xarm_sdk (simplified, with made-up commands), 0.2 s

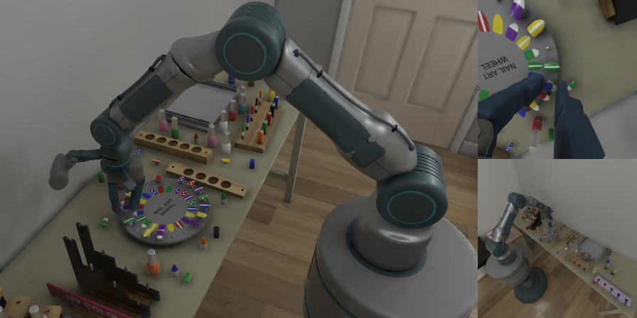R 610 268 867, 5 7 -100, 55 83 8, 25. Base. Camera -62 692 1672, 45 -62 -64, -78 -62 5
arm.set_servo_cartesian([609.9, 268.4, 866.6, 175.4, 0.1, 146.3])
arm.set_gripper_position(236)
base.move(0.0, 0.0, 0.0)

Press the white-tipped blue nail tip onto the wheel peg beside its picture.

arm.set_servo_cartesian([610.6, 268.9, 857.3, 175.5, 0.1, 148.2])
arm.set_gripper_position(0)
